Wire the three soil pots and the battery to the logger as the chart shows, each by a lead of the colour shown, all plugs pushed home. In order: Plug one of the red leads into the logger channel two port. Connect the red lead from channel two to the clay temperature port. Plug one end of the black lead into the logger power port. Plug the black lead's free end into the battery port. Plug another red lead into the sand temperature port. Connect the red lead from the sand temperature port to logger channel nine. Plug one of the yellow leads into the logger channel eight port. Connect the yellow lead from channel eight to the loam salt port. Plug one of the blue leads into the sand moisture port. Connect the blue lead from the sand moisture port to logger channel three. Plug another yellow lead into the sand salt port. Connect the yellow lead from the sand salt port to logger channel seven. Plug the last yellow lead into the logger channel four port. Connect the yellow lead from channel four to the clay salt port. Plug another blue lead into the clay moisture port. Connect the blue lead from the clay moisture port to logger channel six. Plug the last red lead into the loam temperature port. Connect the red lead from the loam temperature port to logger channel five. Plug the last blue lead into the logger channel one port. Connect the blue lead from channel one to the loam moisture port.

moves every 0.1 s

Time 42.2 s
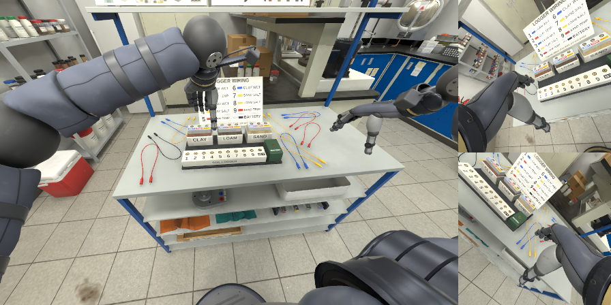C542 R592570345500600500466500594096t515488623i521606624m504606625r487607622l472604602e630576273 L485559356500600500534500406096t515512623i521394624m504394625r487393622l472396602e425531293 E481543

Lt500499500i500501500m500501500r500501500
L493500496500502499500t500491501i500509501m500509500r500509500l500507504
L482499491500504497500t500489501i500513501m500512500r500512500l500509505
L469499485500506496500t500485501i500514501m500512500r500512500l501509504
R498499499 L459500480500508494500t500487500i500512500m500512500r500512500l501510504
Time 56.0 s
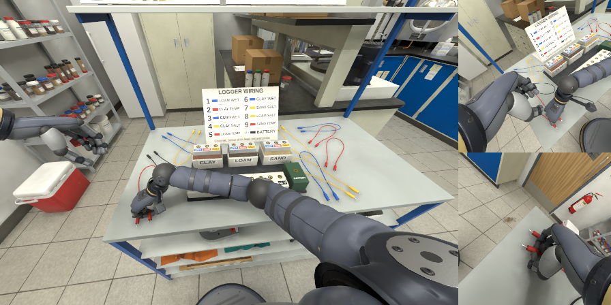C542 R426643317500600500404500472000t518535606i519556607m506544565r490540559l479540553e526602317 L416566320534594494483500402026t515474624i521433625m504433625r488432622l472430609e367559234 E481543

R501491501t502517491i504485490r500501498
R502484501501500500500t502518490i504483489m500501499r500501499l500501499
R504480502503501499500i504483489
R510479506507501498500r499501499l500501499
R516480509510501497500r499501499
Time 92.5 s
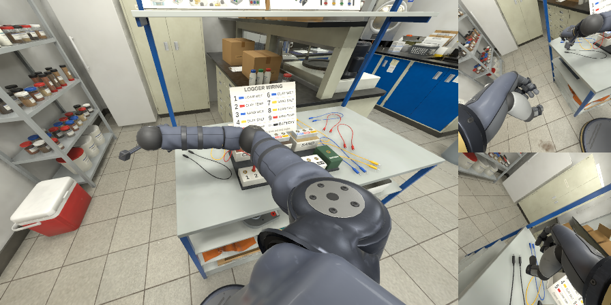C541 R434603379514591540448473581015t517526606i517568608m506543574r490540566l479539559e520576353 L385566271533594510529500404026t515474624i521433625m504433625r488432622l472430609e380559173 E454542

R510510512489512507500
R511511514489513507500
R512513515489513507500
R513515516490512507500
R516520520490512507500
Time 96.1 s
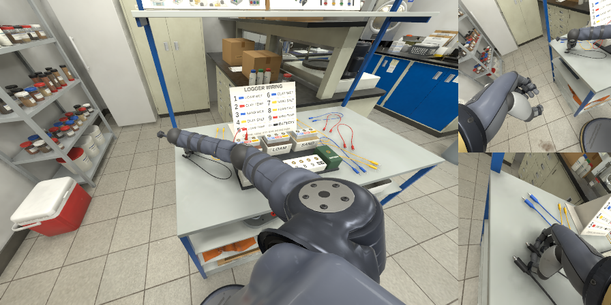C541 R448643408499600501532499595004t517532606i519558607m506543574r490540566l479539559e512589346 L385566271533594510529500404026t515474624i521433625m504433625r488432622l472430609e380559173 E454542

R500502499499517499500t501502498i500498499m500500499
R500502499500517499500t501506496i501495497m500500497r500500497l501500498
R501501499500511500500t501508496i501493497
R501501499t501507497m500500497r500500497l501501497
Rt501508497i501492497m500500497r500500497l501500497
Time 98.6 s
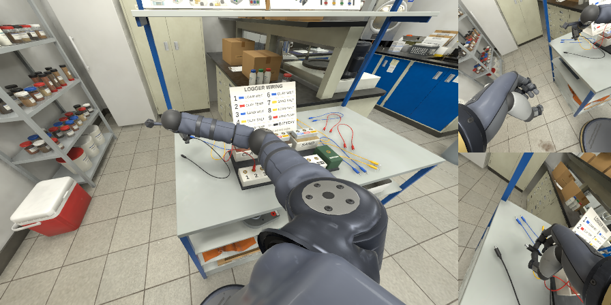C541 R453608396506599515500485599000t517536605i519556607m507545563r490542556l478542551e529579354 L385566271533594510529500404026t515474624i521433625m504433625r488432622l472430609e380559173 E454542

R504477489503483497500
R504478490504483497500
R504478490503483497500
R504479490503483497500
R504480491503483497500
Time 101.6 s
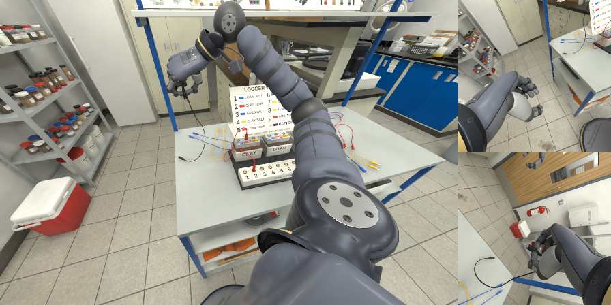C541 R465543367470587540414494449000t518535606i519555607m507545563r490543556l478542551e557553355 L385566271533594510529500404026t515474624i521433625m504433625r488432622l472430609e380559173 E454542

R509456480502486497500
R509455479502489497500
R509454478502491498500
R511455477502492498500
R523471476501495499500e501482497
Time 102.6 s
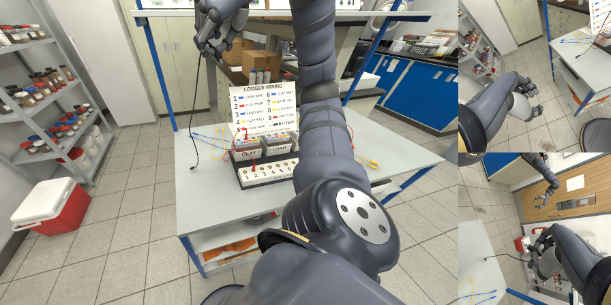C541 R494515341464586537428500430000t518535606i519555607m507545563r490543556l478542551e561541353 L385566271533594510529500404026t515474624i521433625m504433625r488432622l472430609e379559173 E454542

R543502475t503517491i504483487
R543504479
R536511491
R525518504
R515516508
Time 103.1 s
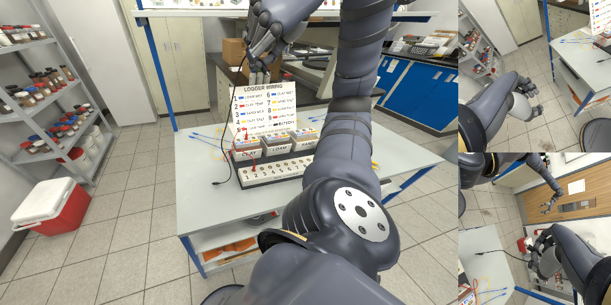C541 R515520334464586536428500430000t518535606i519555607m507545563r490543556l478542551e580546345 L385566271533594510529500404026t515474624i521433625m504433625r488432622l472430609e379559173 E454542

R508510506
R503505502
hold
hold
hold
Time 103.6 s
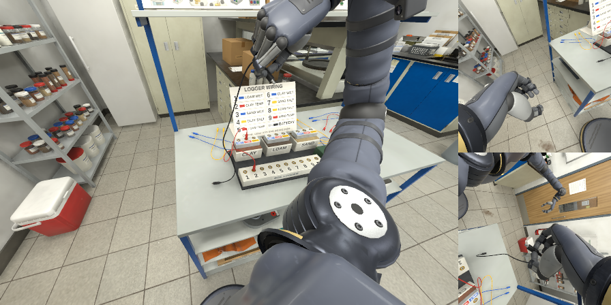C541 R517523336465586536428500430000t518535606i519555607m507545563r490543556l478542551e585548342 L385566271533594510529500404026t515474624i521433625m504433625r488432622l472430609e380559173 E454542

hold
hold
hold
hold
hold
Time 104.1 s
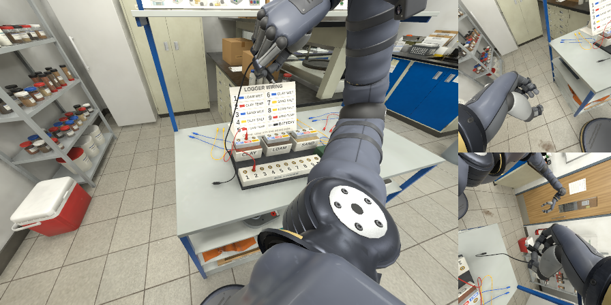C541 R517523336465586536428500430000t518535606i519555607m507545563r490543556l478542551e585548342 L385566271533594510529500404026t515474624i521433625m504433625r488432622l472430609e380559173 E454542

R504508508502504500500
R509516518504508500500
R514522525505512500500
R517526529506515500500e537505462
R517528531506516500500e533506460
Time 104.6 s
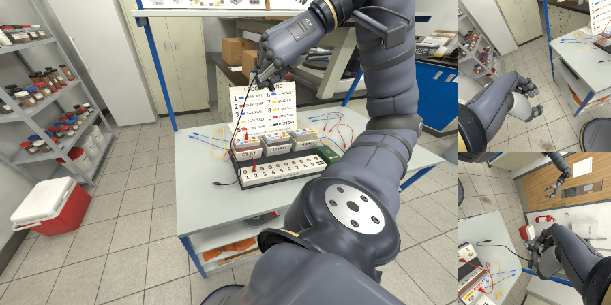C541 R522532347473584548417505444000t518535606i519555607m507545563r490543556l478542551e600551329 L385566271533594510529500404026t515474624i521433625m504433625r488432622l472430609e379559173 E454542

R516528531506516500500
R514527529507516499500
R513525527507516500500
R513524526507516500500
R513523525507516500500
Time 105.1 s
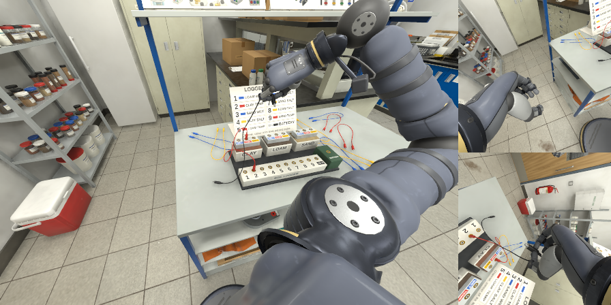C541 R531546364490577563404510473000t518535606i519555607m507545563r490543556l478542551e611552310 L385566271533594510529500404026t515474624i521433625m504433625r488432622l472430609e380559173 E454542

R511522523507516500500
R510522522507516500500
R509521522507516500500
R508520521507516500500
R508519520507516500500e502498494
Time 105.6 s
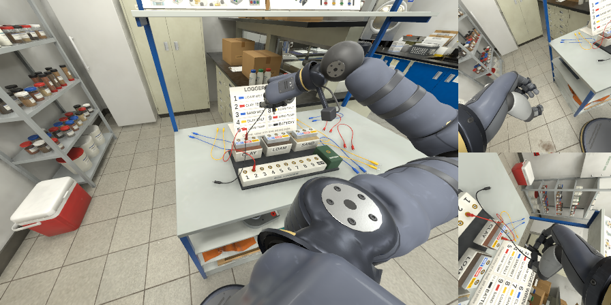C541 R538558377511568572401512505000t518535606i519555607m507545563r490543556l478542551e615551301 L385566271533594510529500404026t515474624i521433625m504433625r488432622l472430609e380559173 E454542

R508518519507515500500e501499497
R506515516506513500500t502517492
R504512511504510500500
R502506506502505500500
R500501502501502500500
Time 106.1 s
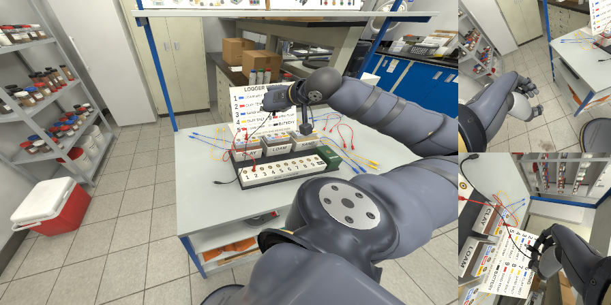C541 R542565384527562574404511526000t517535606i519555607m507545563r490543556l478542551e615550301 L385566271533594510529500404026t515474624i521433625m504433625r488432622l472430609e380559173 E454542

hold
hold
hold
B493500500
B481500500
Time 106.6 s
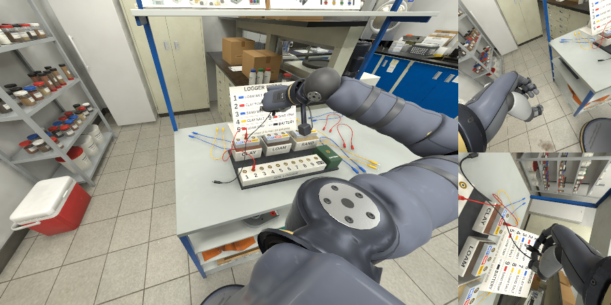C541 R542566384528562574404511527000t517535606i519555607m507545563r490543556l478542551e615550301 L386567271533594509529500404026t515474624i521433625m504433625r488432622l472430609e380559172 E454542

B468500499
B457500499
B448500500
B442500500
B440500500
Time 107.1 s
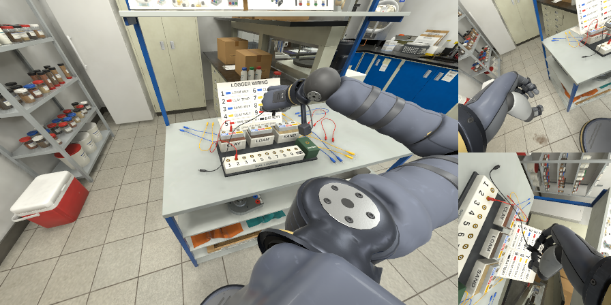C541 R541565384527562574404511527000t517535606i519555607m507545563r490543556l478542551e612550304 L385566271533594510529500404026t515474624i521433625m504433625r488432622l472430609e377559175 E454542

B440500500
B443500500
B449500499
B458500499
B470500500
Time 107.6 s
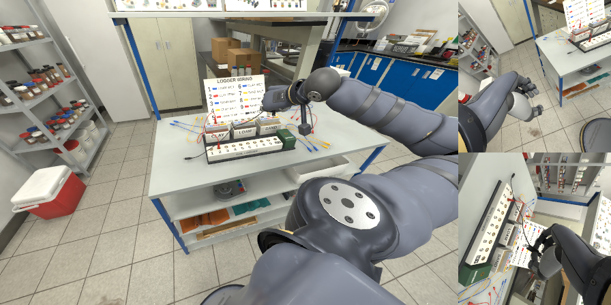C541 R541565385527562574404510527000t517535606i519555607m507545563r490543556l478542551e613550303 L385566272532594510529500404026t515474624i521433625m504433625r488432622l472430609e377559175 E454542

B483500500
hold
hold
hold
hold
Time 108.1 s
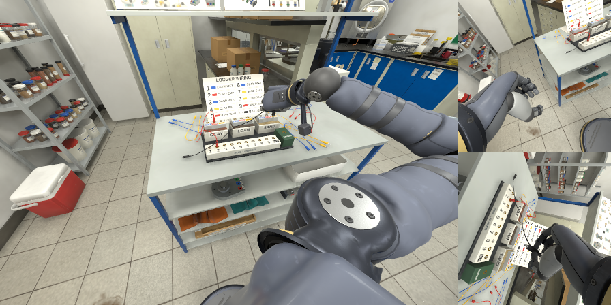C541 R541565384527562574404511527000t517535606i519555607m507545563r490543556l478542551e616550301 L385567271533594510529500404026t515474624i521433625m504433625r488432622l472430609e380559172 E454542

hold
hold
hold
hold
hold
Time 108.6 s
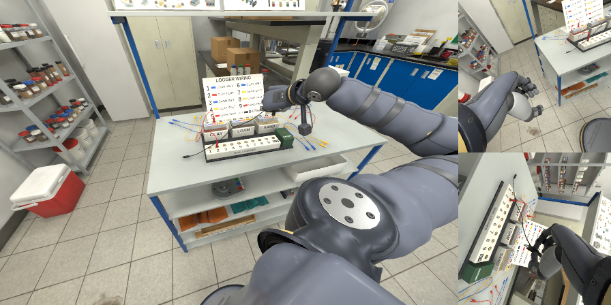C541 R541565384527562574404511527000t517535606i519555607m507545563r490543556l478542551e615550301 L385566271533594510529500404026t515474624i521433625m504433625r488432622l472430609e380559172 E454542

hold
hold
hold
hold
R504507508501504500500
R509515518503509500500
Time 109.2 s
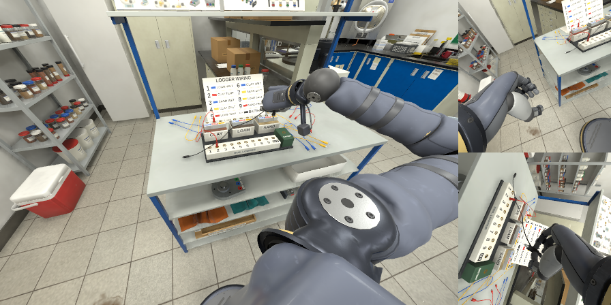C541 R542566386529561573405510529000t517535606i519555607m507545563r490543556l478542551e615550302 L385566271533594510529500404026t515474624i521433625m504433625r488432622l472430609e380559173 E454542

R512521525504513499500
R513524529504515499500
R513524528504516499500
R512523526505517499500
R510521523505517499500
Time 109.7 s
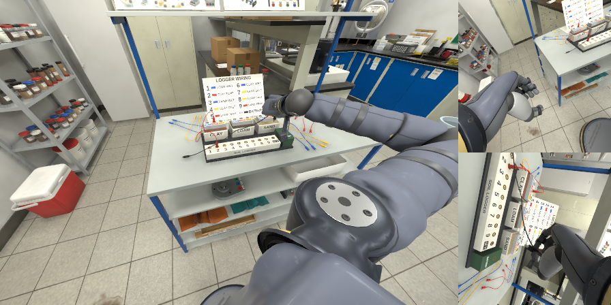C541 R550579400550555566417508555000t517535606i519555607m507545563r490543556l478542551e611550310 L385566271533594510529500404026t515474624i521433625m504433625r488432622l472430609e380559173 E454542

R509520522505516499500
R510521521505516499500
R510522522505517499500
R511526525505516499500
R513531528504514499500
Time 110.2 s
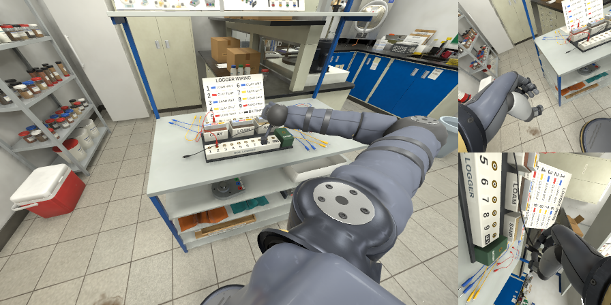C541 R556591413570549552439503579000t517535606i519555607m507545563r490543556l478542551e603551325 L385566271533594510529500404026t515474624i521433625m504433625r488432622l472430609e380559173 E454542

R515534529503511500500
R515534529502508500500t504517492
R513529525502505499500
R510523519
R507515512500501500500
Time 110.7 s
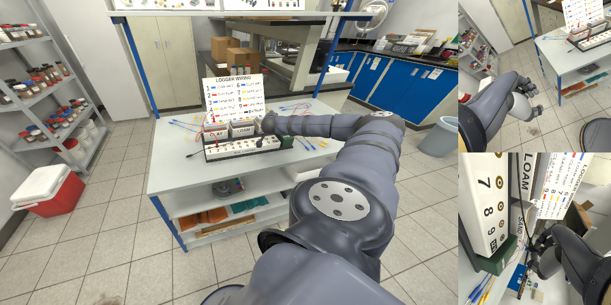C541 R563608427577547544450501587000t518535606i519555607m507545563r490543556l478542551e594554334 L385566271533594510529500404026t515474624i521433625m504433625r488432622l472430609e380559172 E454542

R505508506
R502504502
hold
hold
R499505500502500496500
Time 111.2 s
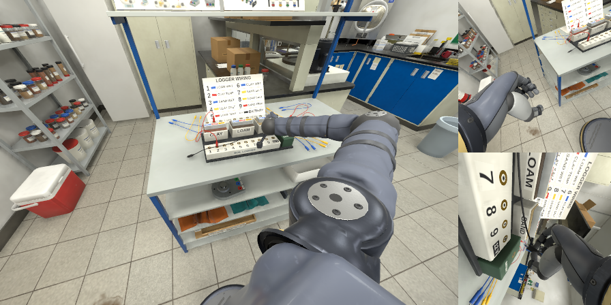C541 R565610429577547543451501587000t518535606i519555607m507545563r490543556l478542551e593555336 L385566271533594510529500404026t515474624i521433625m504433625r488432622l472430609e380559173 E454542

R499512500503500492500
R499516501503499489500
R500517501503499487500
R500515500503500489500
R500512499503500491500
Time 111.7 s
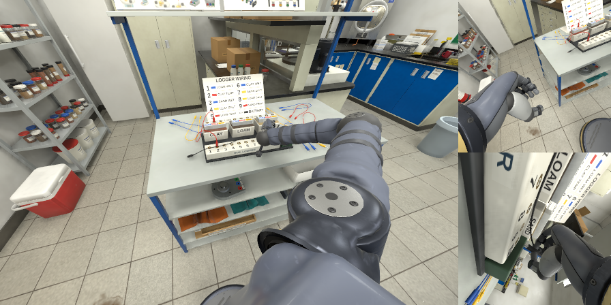C541 R565618429584529546450505587000t518535606i519555607m507545563r490543556l478542551e587558340 L385566271533594510529500404026t515474624i521433625m504433625r488432622l472430609e380559173 E454542

R500506499
hold
hold
R500500500
hold
R500502500499500499500
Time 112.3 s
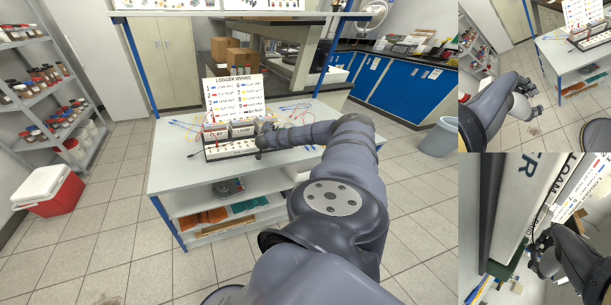C541 R564619429585524547451506587000t518535606i519555607m507545563r490543556l478542551e585559342 L385566271533594510529500404026t515474624i521433625m504433625r488432622l472430609e380559173 E454542

R501505500498500499500
R501507500498501499500
R501506500
R500504500
R500503499
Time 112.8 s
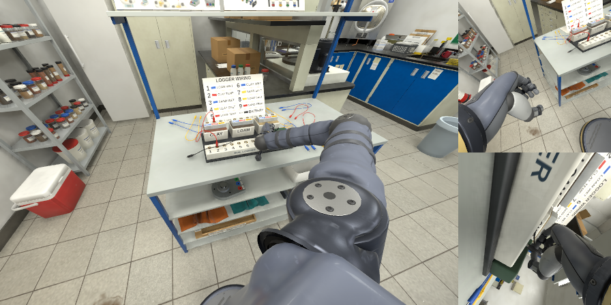C541 R565622429586524546451508587000t518535606i519555607m507545563r490543556l478542551e584560342 L385566271533594510529500404026t515474624i521433625m504433625r488432622l472430609e380559173 E454542

R500503499
R500504500
R499505499
R496505498499499500500
R495505498t503519488i504483489
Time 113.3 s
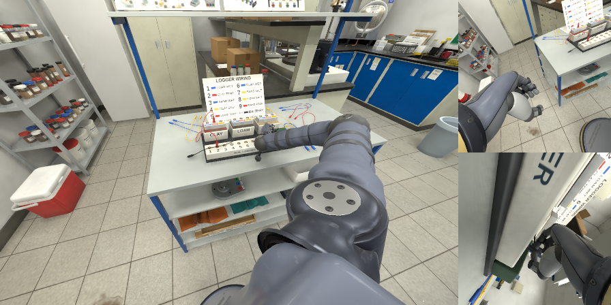C541 R564622429586524546451508587000t517535607i519555607m507545563r490543556l478542551e584560343 L385566272533594510529500404026t515474624i521433625m504433625r488432622l472430609e380559173 E454542

R497505498
R498505498
hold
R499504499
hold
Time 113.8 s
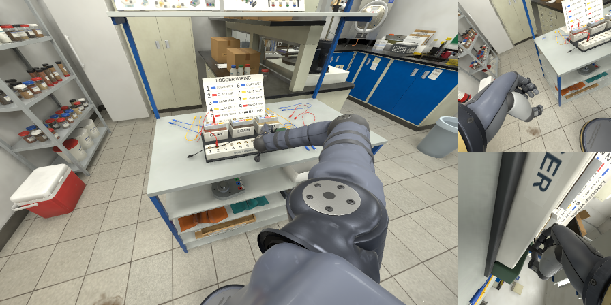C541 R564623429585524546451508587000t517536606i519556608m507545563r490543556l478542551e584561343 L385566271533594510529500404026t515474624i521433625m504433625r488432622l472430609e380559173 E454542

hold
R501504500
R503504501
R506505502
R507505503
